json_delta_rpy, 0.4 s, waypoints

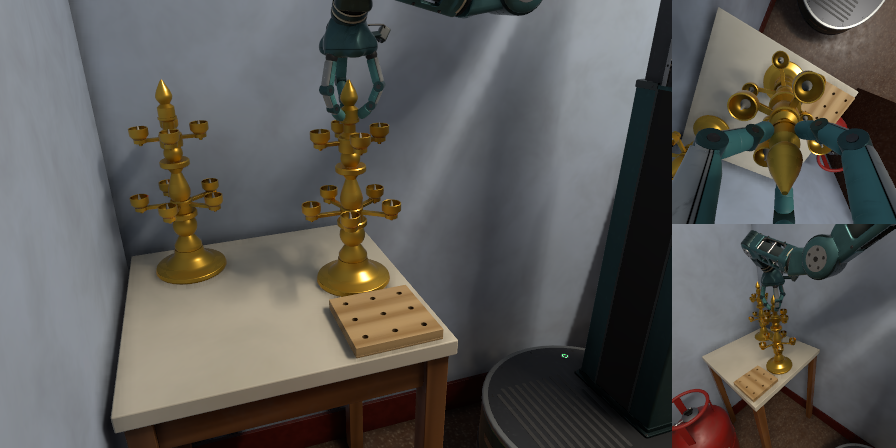R 610 -63 1060, 0 0 -100, 3 100 0, 27, tips 0 -21 151, 19 11 152, -20 12 152. Base. Camera 893 815 1252, -25 -88 -41, -96 29 -3

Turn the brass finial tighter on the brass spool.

{"arm": {"position": {"x": 1.4, "y": 0.7, "z": 1.5}, "rotation": {"roll": 0.1, "pitch": -0.1, "yaw": 0.0}, "grip": 0.26, "thumb": {"thumb_x": 0.0, "thumb_y": -7.0, "thumb_z": 0.1}, "index": {"index_x": 5.2, "index_y": 3.2, "index_z": -0.1}, "middle": {"middle_x": -4.3, "middle_y": 3.1, "middle_z": -0.4}}, "base": {"forward": 0.1, "left": 0.0, "turn_left": 0.0}}
